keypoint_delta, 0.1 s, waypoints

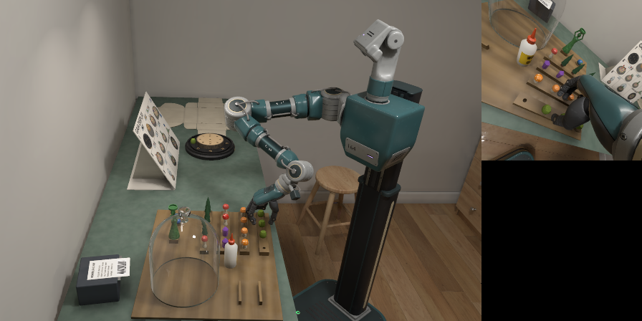R 124 878 1166, 0 100 1, -100 0 4, 41, tips 15 19 125, 24 74 125, 7 75 126, -10 40 66, -21 39 60. Base. Camera 965, 3 49 87, 100 -6 0

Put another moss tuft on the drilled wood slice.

R508512491500501500500501498t500500500r500501499l501500499 B500500500
